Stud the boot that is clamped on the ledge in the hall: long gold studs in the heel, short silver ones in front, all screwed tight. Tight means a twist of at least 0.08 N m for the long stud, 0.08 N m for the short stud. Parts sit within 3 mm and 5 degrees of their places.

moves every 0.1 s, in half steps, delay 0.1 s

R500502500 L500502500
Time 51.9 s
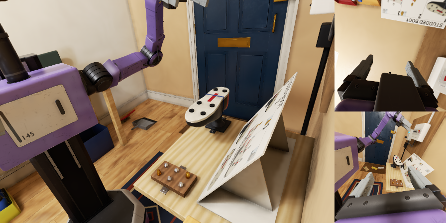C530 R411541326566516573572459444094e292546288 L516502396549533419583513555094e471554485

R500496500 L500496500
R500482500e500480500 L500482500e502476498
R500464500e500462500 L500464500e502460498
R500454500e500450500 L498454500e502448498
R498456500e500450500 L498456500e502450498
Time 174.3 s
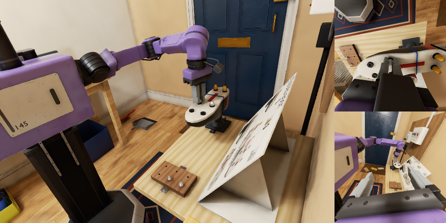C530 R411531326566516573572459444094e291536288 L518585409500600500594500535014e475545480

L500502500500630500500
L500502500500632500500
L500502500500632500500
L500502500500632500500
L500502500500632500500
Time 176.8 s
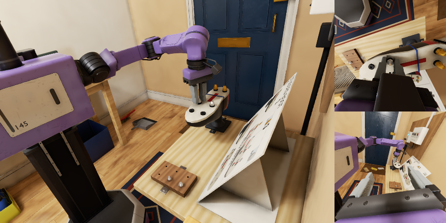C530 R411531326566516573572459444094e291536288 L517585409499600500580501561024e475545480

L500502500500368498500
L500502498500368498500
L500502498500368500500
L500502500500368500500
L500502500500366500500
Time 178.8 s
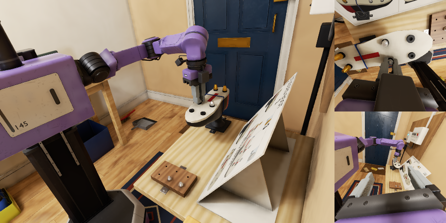C530 R411531326566516573572459444094e291536288 L518585409501600500413500451014e475545480

L500502500500504500500
L500502500500526500500
L500502500500552500500
L500502500502586500500
L500502500502608500500
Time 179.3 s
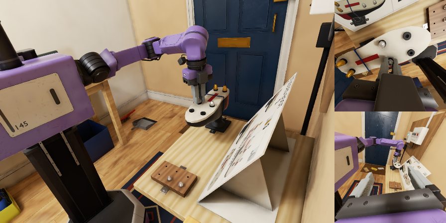C530 R411531326566516573572459444094e291536288 L518585409500600500403500478014e475545480

L500502500500622500500
L500502500500626500500
L500502500500626500500
L500502500500626500500
L500502500500626500500
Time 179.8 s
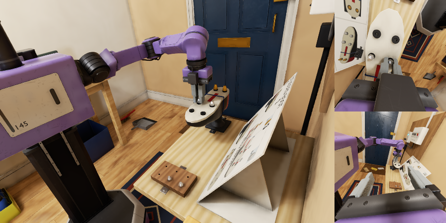C530 R411531326566516573572459444094e291536288 L517585409500600500427500568014e475545480

L500502500500628500500
L500502500500628500500
L500502500500628500500
L500502500500626500500
L500502500500626500500
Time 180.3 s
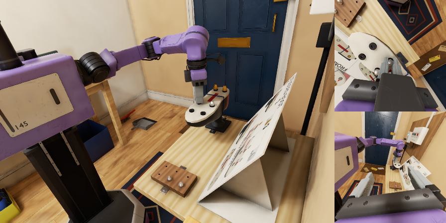C530 R411531326566516573572459444094e291536288 L517585409499600500519500598014e475545480

L500502500500626500500
L500502500498628500500
L500502500498628500500
L500502500500628500500
L500502498500626500500
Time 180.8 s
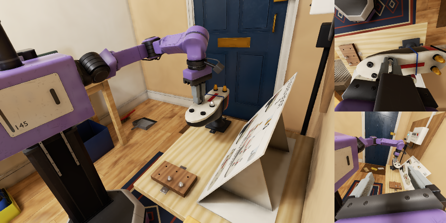C530 R411531326566516573572459444094e291536288 L517585409500600500593500537014e475545480

L500502498500626500500
L500502498500626500500
L500502500500628500500
L500502500500628500500
L500502500500624500500
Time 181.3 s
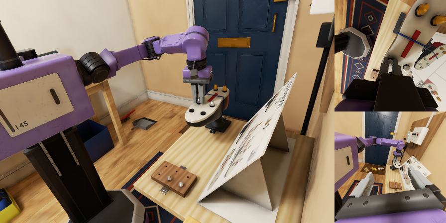C530 R411531326566516573572459444094e292536288 L518585409500600501581500442014e475544480

L500502500500614500500
L500504500500600500500
L500502500500578500500
L498502500500556502500
L498502500500532502500
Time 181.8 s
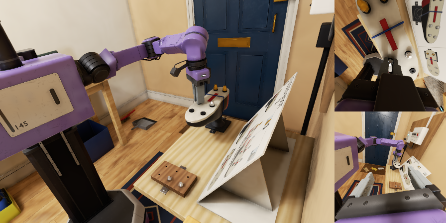C530 R411531326566516573572459444094e291536288 L518585409500600500523500403014e475545480

hold
hold
hold
L500502500500500500512
hold
hold
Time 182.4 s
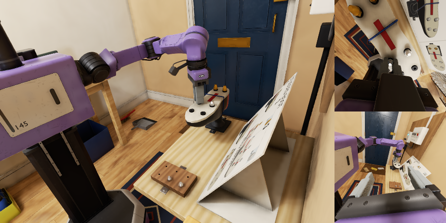C530 R411531326566516573572459444094e291536288 L517585409500600500517500401026e475545480

hold
L500498498
L500474496500500496500
L497450484497500488500
L486446447488496471500
L472458404478494454500
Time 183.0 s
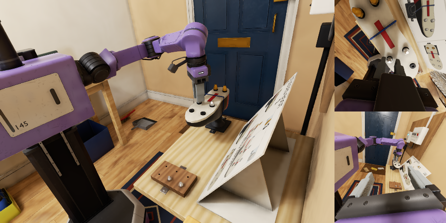C530 R411531326566516573572459444094e292536288 L517580407504600499517498401026e475543480

L463476371467492447500
L456488355460492449500e516474473
L450496354459492469500e522458454
L444502356465492489500e528442431
L442510358472494504500e531436413
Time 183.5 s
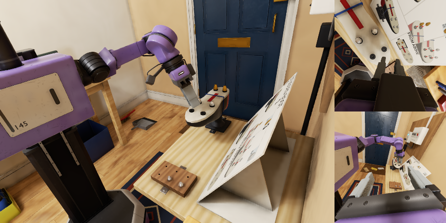C530 R411531326566516573572459444094e292536288 L509575378538590478519469407026e479534471

L440524360477494512500
L441552372488494521500
L447582392500492530500
L456614423521490540500
L466634455538490547500
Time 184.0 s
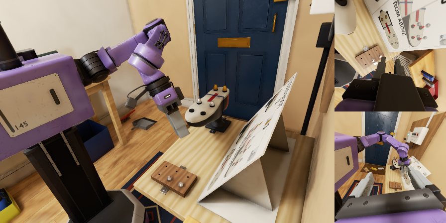C530 R411531326566516573572459444094e292536288 L497585350528592473529465411026e486525445

L476638482544492545500
L484628497539494537500
L490598505524496524500
L496566504
L500536502502500504500
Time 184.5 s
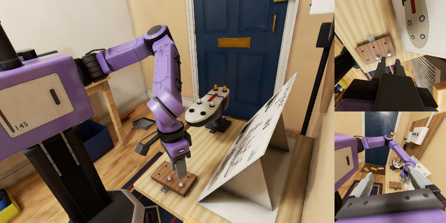C530 R411531326566516573572459444094e292536288 L493611346501600500540500408026e488532426

hold
hold
hold
hold
hold
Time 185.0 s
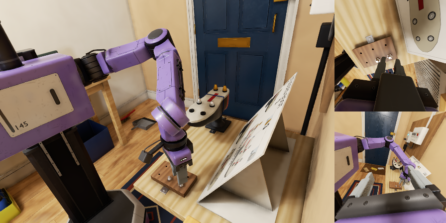C530 R411531326566516573572459444094e292536288 L493614346500600500540500408026e488533425

hold
L498520502
L498536502
L498546502
L500542500
L500532502
